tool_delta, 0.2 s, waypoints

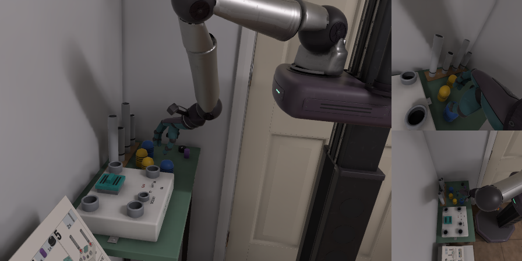R -79 464 970, -32 94 -5, -55 -15 82, 37, tips 15 21 124, 24 73 125, 7 73 125, -10 40 66, -21 40 59. Base. Camera 584, 3 38 93, 100 -8 0

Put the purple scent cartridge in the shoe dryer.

R454516493494506522500t500500500i500500500m500500500r500500500l500500500 B500500500
